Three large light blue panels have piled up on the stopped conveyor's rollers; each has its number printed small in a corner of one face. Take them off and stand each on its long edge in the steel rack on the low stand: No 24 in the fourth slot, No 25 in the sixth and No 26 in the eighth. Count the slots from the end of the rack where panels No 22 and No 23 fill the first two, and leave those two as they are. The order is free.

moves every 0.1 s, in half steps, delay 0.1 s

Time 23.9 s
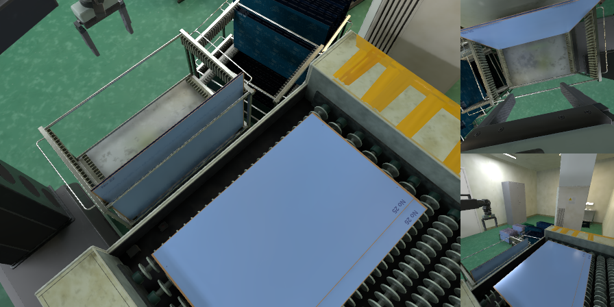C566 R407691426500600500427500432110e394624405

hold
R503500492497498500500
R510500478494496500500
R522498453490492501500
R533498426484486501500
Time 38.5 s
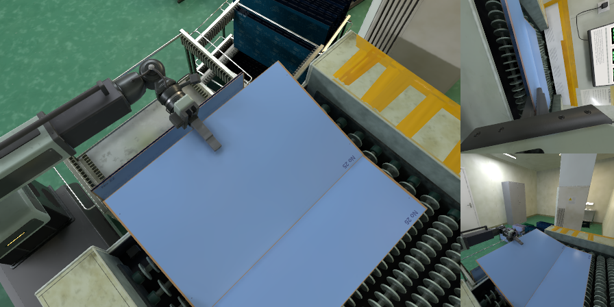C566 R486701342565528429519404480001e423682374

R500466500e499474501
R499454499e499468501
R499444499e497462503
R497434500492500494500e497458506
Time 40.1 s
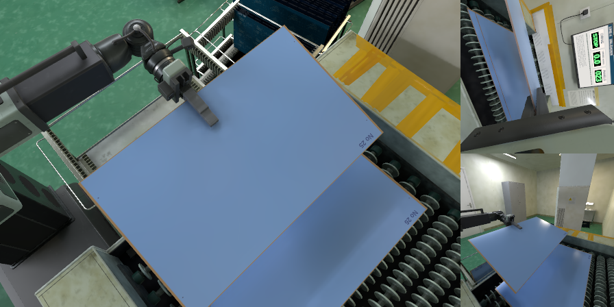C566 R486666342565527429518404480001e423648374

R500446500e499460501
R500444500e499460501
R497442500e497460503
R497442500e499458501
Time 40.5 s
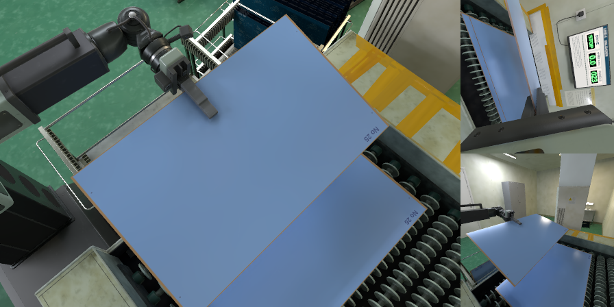C566 R486657342565527429518404480001e423639374

R499444499e499460501
R500444500e499460501
R500444500e499460501
R499442499e499460501
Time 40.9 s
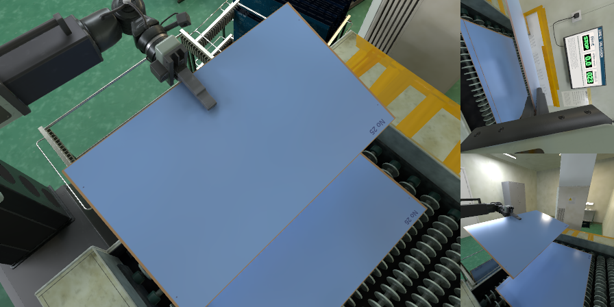C566 R486648342565527429518404480001e423630374

R499442499e499458501
R499442499e499460501
R499444501e499458501
R499444501e497460503
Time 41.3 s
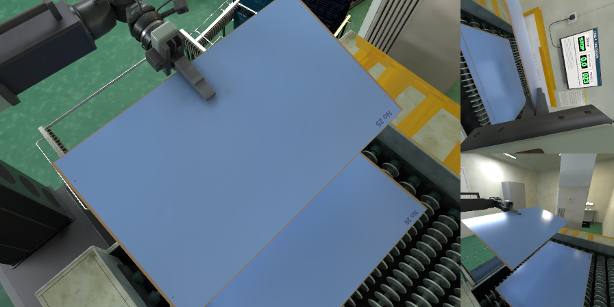C566 R486639342565527429518404480001e423621374

R500444500e499460501
R499444499e499460501
R499444499e499460501
R497444500e499460501
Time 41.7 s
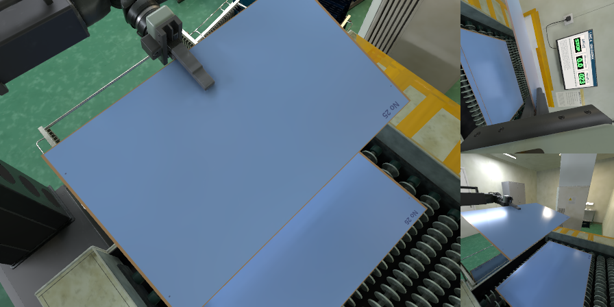C566 R486630342565527429518404480001e423612374

R499444499e499460501
R499444499e499460501
R500444500e499460501
R499444501e500460503
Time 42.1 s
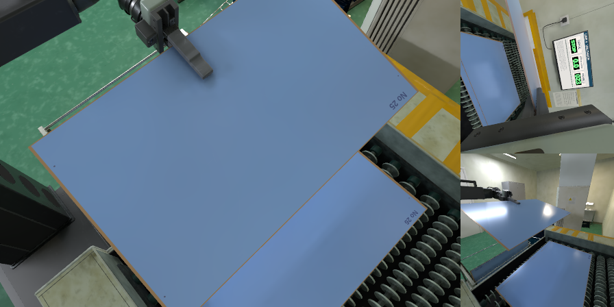C566 R486621342565527429518404480001e423603374

R499444501e499460501
R499446499e499460501
R499446499e499462501
R499448499e499460501
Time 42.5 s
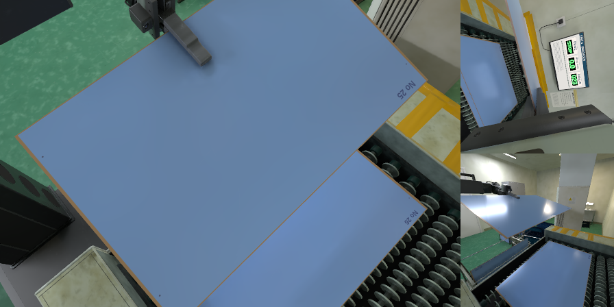C566 R486613342565527429518404480001e423594374

R497452500e499462501
R500458500e500464500
R500466500e500470500
R499474499e499478499
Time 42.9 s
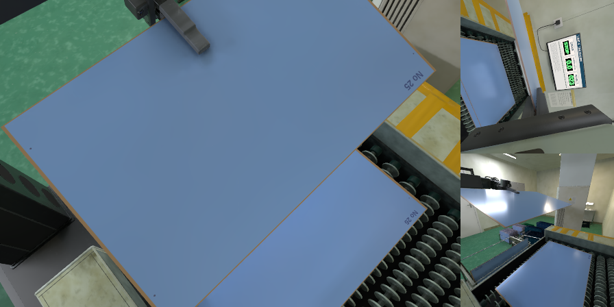C566 R486605342565527429518404480001e423587374

Re500486500
Re500490500
Re500490500
Re500490500
Re500490500
Re500490500
Re500490500
R499486501e500488500
R499492501497500497500e500488500
